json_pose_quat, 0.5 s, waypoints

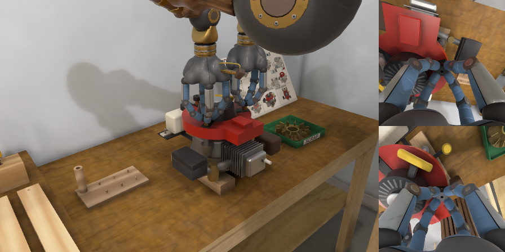R 583 -93 982, 0 0 -100, -92 -38 0, 19, tips 0 -19 177, 20 -1 177, 0 20 177, -19 1 176. L 556 68 981, 0 0 -100, -92 38 0, 20, tips 0 20 177, 19 0 177, -1 -19 177, -20 1 178. Base. Camera -173 508 1373, 79 -41 -45, -48 -88 -4
{"right": {"position": [0.583, -0.093, 0.982], "rotation": [0.001, -0.832, 0.555, 0.000], "gripper": 0.019, "thumb": [0.000, -0.019, 0.177], "index": [0.020, -0.001, 0.177], "middle": [0.000, 0.020, 0.177], "ring": [-0.019, 0.001, 0.176]}, "left": {"position": [0.556, 0.068, 0.981], "rotation": [0.000, -0.555, 0.832, 0.001], "gripper": 0.020, "thumb": [0.000, 0.020, 0.177], "index": [0.019, 0.000, 0.177], "middle": [-0.001, -0.019, 0.177], "ring": [-0.020, 0.001, 0.178]}, "base": [0.000, 0.000, 0.000]}

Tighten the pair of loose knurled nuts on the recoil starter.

{"right": {"position": [0.582, -0.093, 0.983], "rotation": [0.000, -0.509, 0.861, 0.002], "gripper": 0.005, "thumb": [0.000, 0.003, 0.163], "index": [-0.013, 0.000, 0.154], "middle": [0.000, -0.014, 0.154], "ring": [0.012, 0.000, 0.154]}, "left": {"position": [0.556, 0.068, 0.982], "rotation": [0.002, -0.144, 0.990, 0.000], "gripper": 0.004, "thumb": [0.000, -0.003, 0.162], "index": [-0.015, 0.001, 0.153], "middle": [0.002, 0.013, 0.154], "ring": [0.014, -0.001, 0.154]}}
